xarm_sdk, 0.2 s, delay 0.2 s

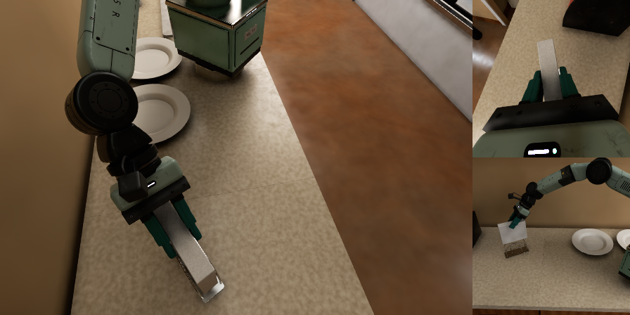R 629 389 218, 23 63 -74, 94 -33 0, 34. Camera 680 519 615, -47 -30 -83, -55 83 1
arm.set_servo_cartesian([628.7, 389.1, 217.6, 179.7, -42.1, 70.6])
arm.set_gripper_position(310)

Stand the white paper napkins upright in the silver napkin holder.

arm.set_servo_cartesian([628.1, 391.0, 192.3, 180.5, -42.6, 69.7])
arm.set_gripper_position(10)
